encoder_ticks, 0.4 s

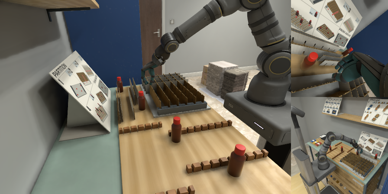R joints 30 22 10 102 -39 26 53, 521 -213 117, -1 0 -100, 73 -69 -1, 12, tips 13 27 105, 18 51 105, 3 51 105. Torso joints 583. Base. Camera 662 514 402, -15 -89 -44, -98 19 -5
2387,2304,2157,3209,1599,2347,2647,12,13,27,105,18,51,105,3,51,105,583,0,0,2048

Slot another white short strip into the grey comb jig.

2498,2353,2326,3150,1686,2326,2372,12,13,26,104,18,51,105,3,51,105,583,0,0,2048
